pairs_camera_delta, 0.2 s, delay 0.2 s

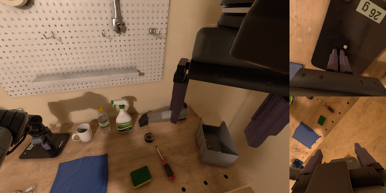R 99 38 178, 0 81 58, 92 23 -32, 94. L -580 302 723, -1 83 55, -28 -53 80, 8. Base. Camera 1577, 0 -81 -58

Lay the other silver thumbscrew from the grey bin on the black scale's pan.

R: position x=+0 y=+0 z=+0 | L: position x=+1 y=+0 z=+0 grip=+14 | base forward=+0 left=+0 turn_left=+0.0
